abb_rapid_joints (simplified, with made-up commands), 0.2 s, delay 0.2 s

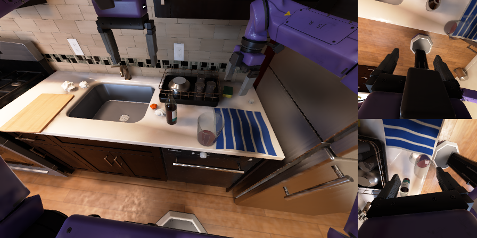R joints 130 22 61 64 90 119 63, 573 -153 1223, -2 5 -100, -93 -36 0, 94. L joints 151 28 60 75 12 -138 93, 460 168 1351, 0 0 -100, 0 -100 0, 94. Torso joints 792. Camera 128 9 1505, 65 8 -75, 12 -99 0
T_ROB_R: MoveAbsJ [129.9,22.1,61.2,63.9,90.2,118.7,63.4], v10, fine, tool0;
T_ROB_R: g_MoveTo 94.0;
T_ROB_L: MoveAbsJ [151.4,27.6,59.9,75.3,11.8,-137.7,93.3], v10, fine, tool0;
T_ROB_L: g_MoveTo 94.0;
Set_torso [791.5];

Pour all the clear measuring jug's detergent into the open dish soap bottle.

T_ROB_R: MoveAbsJ [124.3,20.1,61.6,61.8,90.4,114.7,45.3], v150, fine, tool0;
